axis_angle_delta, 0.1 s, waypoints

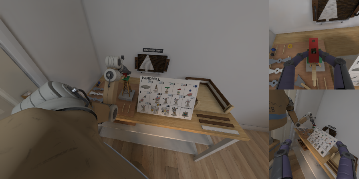R 382 -260 367, 5 100 -7, 95 -3 30, 126, tips 0 -74 146, 0 74 147. L 435 572 265, 58 40 -70, 56 -83 -1, 22, tips 0 18 145, 0 -20 146. Base. Head 48 41. Camera 76 62 634, 50 56 -66, 74 -67 0

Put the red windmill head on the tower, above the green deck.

right position: 0.0 0.0 0.0; rotation: -0.16 -0.97 -0.19 0.1
left position: 0.0 0.0 -2.7; rotation: 0.00 0.11 0.99 0.8; gripper: 0.7; thumb: 0.0 -2.1 -0.9; index: 0.0 3.1 -1.5
base: -0.1 0.0 0.0
head: -0.7 -0.1
